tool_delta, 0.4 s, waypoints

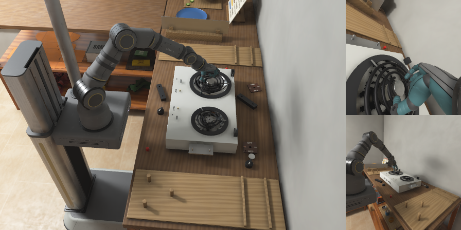R 175 1035 1161, 10 99 -5, 91 -7 40, 32, tips 13 7 91, 13 67 92, 5 37 62. Base. Camera 1140, 0 74 67, 100 0 0

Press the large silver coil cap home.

R498501481500500500495t501504499i500501500m500500499 B500500500
